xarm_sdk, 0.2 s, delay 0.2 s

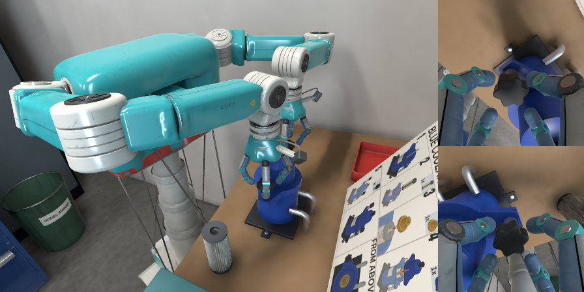R 428 20 194, 0 0 -100, -77 -64 0, 47, tips 0 -30 123, 30 0 123, 0 30 123, -30 0 123. L 376 188 198, -1 0 -100, 92 38 -1, 47, tips 0 30 123, 30 0 124, 0 -30 123, -30 0 123. Base. Camera 713 -342 596, -64 54 -54, 69 71 -12
right.set_servo_cartesian([427.6, 19.5, 194.4, 179.7, 0.1, -50.4])
right.set_gripper_position(316)
right.move_thumb(0.0, -30.0, 123.4)
right.move_index(29.8, 0.0, 122.9)
right.move_middle(0.0, 30.2, 123.2)
right.move_ring(-30.4, 0.0, 123.5)
left.set_servo_cartesian([375.9, 187.8, 197.8, -179.7, -0.1, 112.6])
left.set_gripper_position(316)
left.move_thumb(0.0, 30.0, 123.2)
left.move_index(30.5, 0.0, 123.5)
left.move_middle(0.0, -30.4, 123.4)
left.move_ring(-29.6, 0.0, 122.9)
base.move(0.0, 0.0, 0.0)

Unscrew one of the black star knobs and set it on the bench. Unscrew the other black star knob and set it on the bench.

right.set_servo_cartesian([426.7, 19.6, 196.3, 179.8, 0.0, -105.3])
right.set_gripper_position(315)
right.move_index(29.1, 0.0, 122.9)
right.move_middle(0.0, 29.9, 123.2)
right.move_ring(-29.6, 0.0, 123.5)
left.set_servo_cartesian([375.8, 188.2, 197.4, -180.0, 0.0, 56.7])
left.set_gripper_position(313)
left.move_index(30.4, 0.0, 123.6)
left.move_middle(0.0, -30.3, 123.5)
left.move_ring(-29.8, 0.0, 122.9)
